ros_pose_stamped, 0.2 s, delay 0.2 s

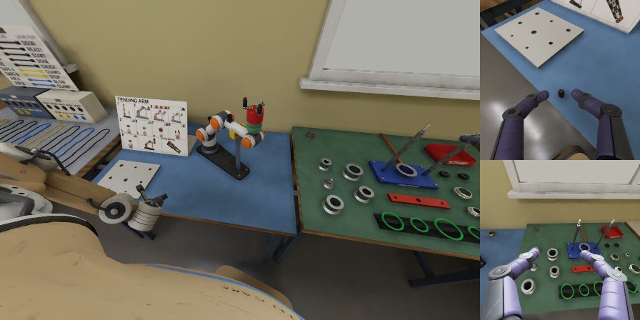R 529 -340 448, 85 15 -51, 17 -99 0, 66, tips 0 -42 146, 0 41 147. L 241 505 51, 35 61 -71, 86 -50 0, 35, tips 0 26 146, 0 -25 147. Base. Head 24 47. Camera 90 33 662, 62 28 -73, 41 -91 0
right_pose: {position: {x: 0.5294, y: -0.3405, z: 0.4475}, orientation: {x: -0.866, y: -0.075, z: -0.492, w: 0.043}}
right_gripper: {position: 0.0662}
right_thumb: {thumb_x: 0.0000, thumb_y: -0.0417, thumb_z: 0.1461}
right_index: {index_x: 0.0000, index_y: 0.0411, index_z: 0.1468}
left_pose: {position: {x: 0.2414, y: 0.5047, z: 0.0507}, orientation: {x: -0.801, y: -0.460, z: -0.331, w: 0.192}}
left_gripper: {position: 0.0350}
left_thumb: {thumb_x: 0.0000, thumb_y: 0.0263, thumb_z: 0.1459}
left_index: {index_x: 0.0000, index_y: -0.0253, index_z: 0.1465}
base: {forward: 0.0000, left: 0.0000, turn_left: 0.000}
head: {pan: 0.420, tilt: 0.819}

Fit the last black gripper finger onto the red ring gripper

right_pose: {position: {x: 0.5296, y: -0.3405, z: 0.4474}, orientation: {x: -0.866, y: -0.075, z: -0.492, w: 0.043}}
right_gripper: {position: 0.0664}
right_thumb: {thumb_x: 0.0000, thumb_y: -0.0423, thumb_z: 0.1461}
right_index: {index_x: 0.0000, index_y: 0.0413, index_z: 0.1468}
left_pose: {position: {x: 0.2434, y: 0.5049, z: 0.0466}, orientation: {x: -0.801, y: -0.460, z: -0.331, w: 0.192}}
left_gripper: {position: 0.0344}
left_thumb: {thumb_x: 0.0000, thumb_y: 0.0253, thumb_z: 0.1460}
left_index: {index_x: 0.0000, index_y: -0.0239, index_z: 0.1465}
